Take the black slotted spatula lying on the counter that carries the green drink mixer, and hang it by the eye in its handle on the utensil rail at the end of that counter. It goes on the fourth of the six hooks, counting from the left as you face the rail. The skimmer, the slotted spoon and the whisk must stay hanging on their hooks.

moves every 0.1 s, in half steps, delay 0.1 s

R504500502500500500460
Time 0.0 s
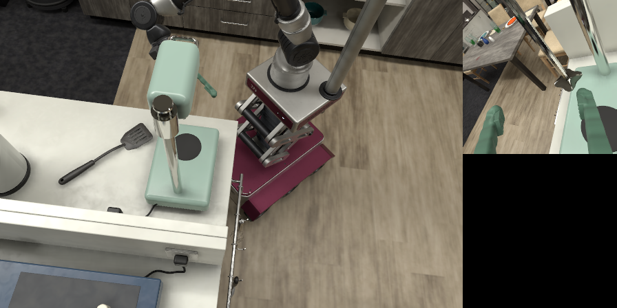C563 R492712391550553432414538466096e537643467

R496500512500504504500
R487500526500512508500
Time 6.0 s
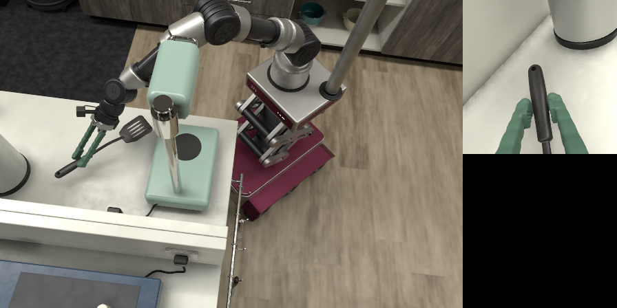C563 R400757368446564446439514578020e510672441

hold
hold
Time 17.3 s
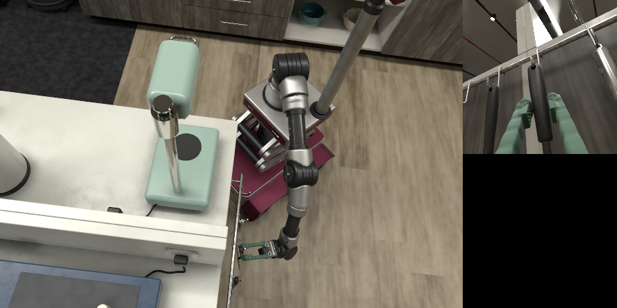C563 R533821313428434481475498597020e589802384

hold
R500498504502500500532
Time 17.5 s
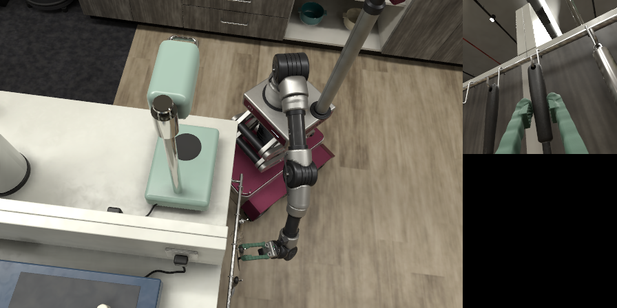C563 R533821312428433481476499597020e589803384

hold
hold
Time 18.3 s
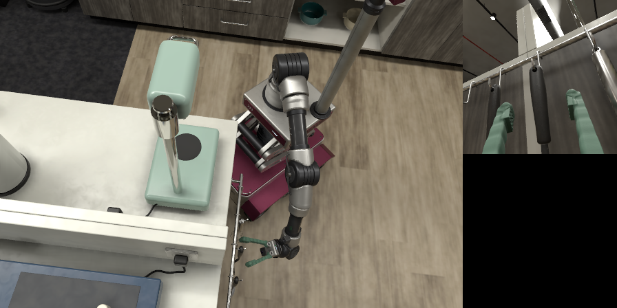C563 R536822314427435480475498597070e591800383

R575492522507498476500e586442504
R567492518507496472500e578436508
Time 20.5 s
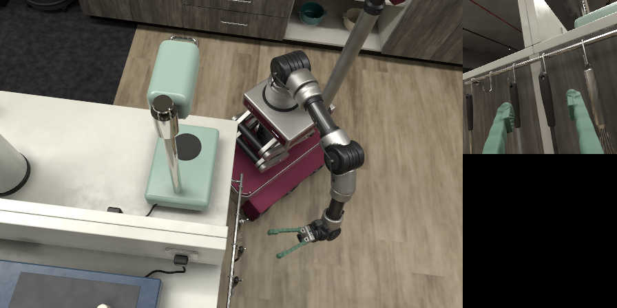C563 R561820319411466469467498595070e619769386

done
